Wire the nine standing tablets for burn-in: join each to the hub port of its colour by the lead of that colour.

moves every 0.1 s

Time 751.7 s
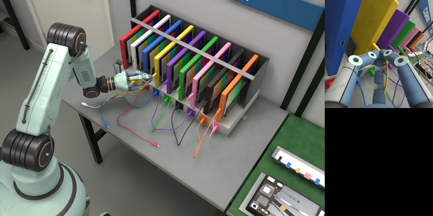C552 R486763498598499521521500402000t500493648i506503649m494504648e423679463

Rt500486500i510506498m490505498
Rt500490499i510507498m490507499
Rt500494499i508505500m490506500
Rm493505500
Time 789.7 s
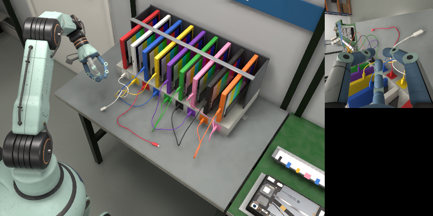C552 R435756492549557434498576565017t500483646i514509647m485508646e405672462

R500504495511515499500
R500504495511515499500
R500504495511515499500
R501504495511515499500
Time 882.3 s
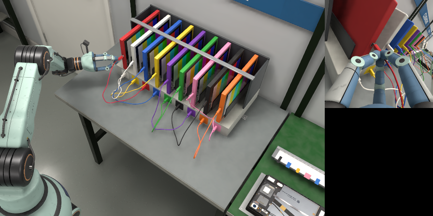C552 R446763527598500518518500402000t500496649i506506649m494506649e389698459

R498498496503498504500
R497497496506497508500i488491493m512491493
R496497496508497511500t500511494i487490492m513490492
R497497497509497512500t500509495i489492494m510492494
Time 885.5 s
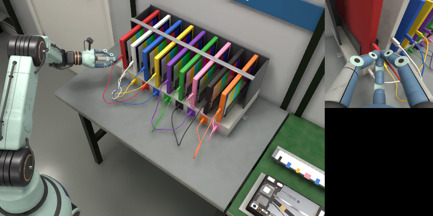C552 R446762527594525525517531406000t500495648i505505649m494505649e392682453

hold
Ri488491493
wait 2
Ri488491492m513491492
Rt500509495i491493494m510492494
R500501499500499500500
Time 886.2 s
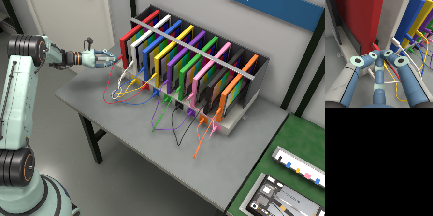C552 R446762527594525525517531406000t500495649i505505649m494505649e392682453

R500502499
Ri490492494
R501501500t500511495i489492493m511492493
Ri488492493m512492493
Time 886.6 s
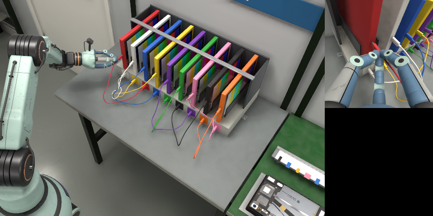C552 R446762527593525526518531407000t500495649i506505649m494505649e392682453

R501500501
R501500502t500510495i490493494m510492494
R502501503
Rt500510495i489491493m511491493
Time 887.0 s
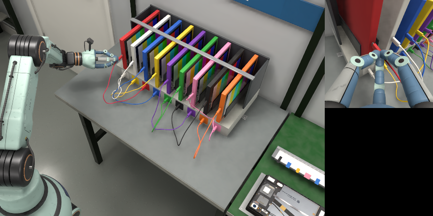C552 R446763527593525526518531406000t500495649i506506649m494506649e392682453

R500500500i488491493m512491493
R500500500t500510495
hold
hold
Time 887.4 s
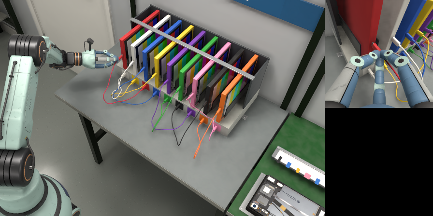C552 R446763527593525526518531406000t500495649i506505649m494505649e392682453

hold
hold
hold
hold
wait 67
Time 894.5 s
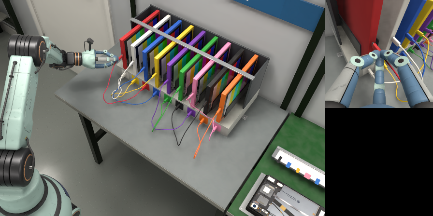C552 R446763527593525526518531407000t500495649i506505649m494505649e392682453

hold
hold
hold
hold
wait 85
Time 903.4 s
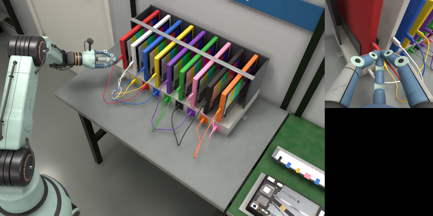C552 R446763527593525526518531407000t500495649i506505649m494505649e392682453

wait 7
R501500502
R502499503
R502500503
R503500504
R504500504
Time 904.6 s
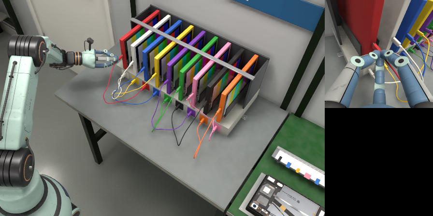C552 R446762528593525526518531406000t500496649i506506649m494506650e392683453

R504500504t500510495m512490492
R504500504
R505501505
R505501505i488490492
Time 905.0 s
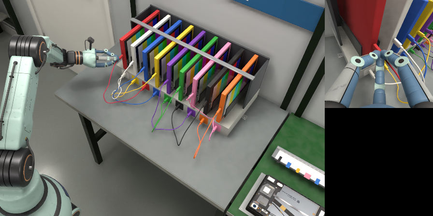C552 R446762528593525525517531406000t500496648i506507650m494507650e392683454

R506501505
R506501505
hold
hold
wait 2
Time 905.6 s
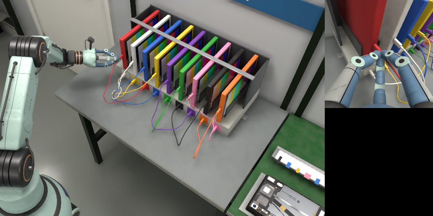C552 R447762528594525525517530406000t500497648i506507650m494507649e392683454

hold
hold
R504501503
R503501501
R501501499
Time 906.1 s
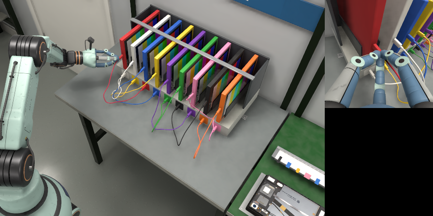C552 R447762528593525526517531406000t500496648i506506649m494507649e392683454

R500501498
R499501498
R499500497
R499500498t500512494i487491492m513491492
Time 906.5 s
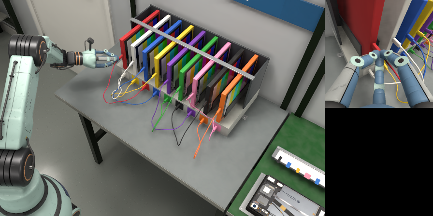C552 R446762528593525526518531407000t500495649i506505649m494505649e392682453

Rt500513493i486490491m514490491
Rt500514493i485490490m515490490
Rt500514492i484489489m516489489
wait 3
Rt500513493i485490490m515490490
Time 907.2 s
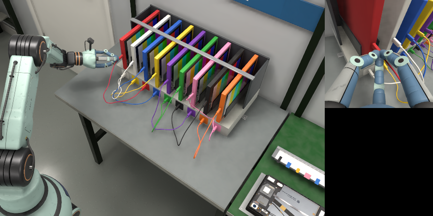C552 R446763528593525526518531407000t500495649i506504649m494504649e392682453

R498500499t500505495i493495493m507495493
Rt500494498i503500497m497500497
Rt500491498i508504498m493504498
Rt500492499i508504499m492505499
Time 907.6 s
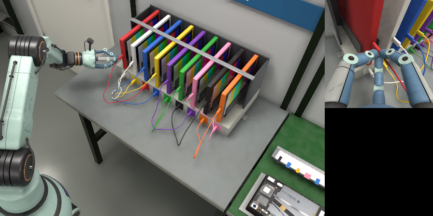C552 R446763527593525526518531407006t500488647i510505646m491505646e392682453

Rm494503500
Ri502502500m497501500
hold
R499499500
R497498501
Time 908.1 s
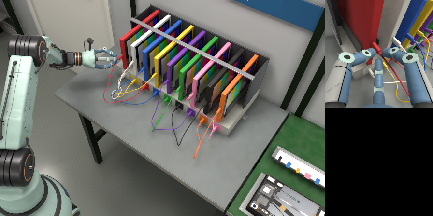C552 R446762527593525526518531407015t500485647i513508646m487507646e392682453

R493495502
R487491503
R480487501
R473482497
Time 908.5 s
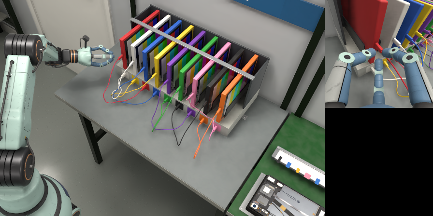C552 R440759528593525526518531407015t500485647i513508646m487507646e389680452

R467478492500500501500
R464475487
R464476482
R465478478
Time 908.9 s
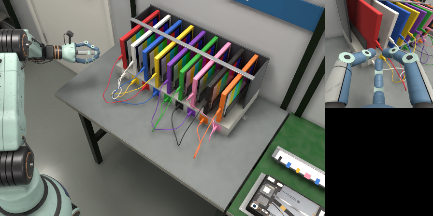C552 R425749523593525526518531407015t500485647i513508646m487507646e381671447

R468481477
R475486480
R484491486
R493496493
